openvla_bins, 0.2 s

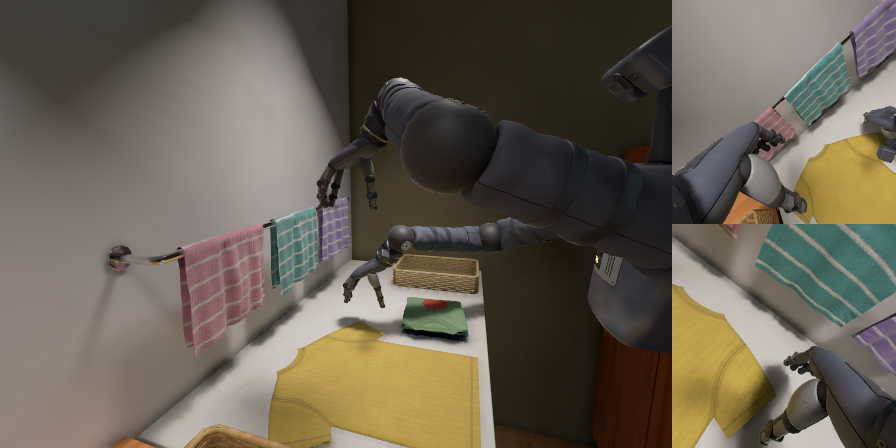R 84 229 1009, 2 98 17, -91 -5 42, 95, tips 15 -8 124, 21 103 125, 4 103 125, -12 103 122, -28 102 103. L 32 -46 719, 2 98 18, 88 7 -47, 87, tips 15 1 126, 21 -99 126, 4 -103 125, -12 -100 122, -27 -97 106. Base. Camera 492, -3 -98 -18

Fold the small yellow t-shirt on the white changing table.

128 130 128 128 128 128 241 128 131 129 128 126 129 128 129 129 128 126 128 128 126 129 150 150 135 127 135 128 227 128 138 126 128 124 126 128 130 127 128 130 128 128 130 129 128 128 128
